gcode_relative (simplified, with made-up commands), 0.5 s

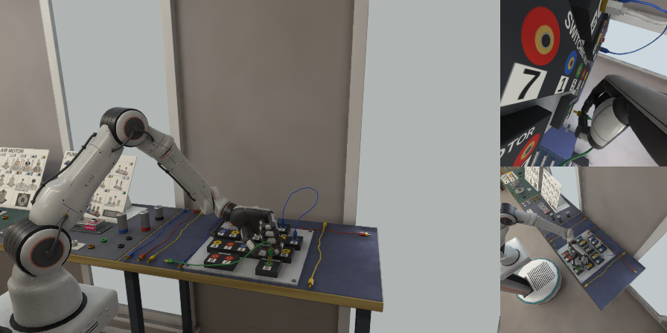R 458 -474 916, -73 -58 -37, 65 -76 -8, 0, tips 24 52 155, 26 78 157, 9 64 90, -15 61 80, -31 60 73. Base. Camera -541 -717 1477, 92 28 -26, 29 -96 -2

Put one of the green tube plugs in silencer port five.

G91 G1 X0.2 Y1.9 Z-11.8 A0.2 B0.3 C0.0 S0.0
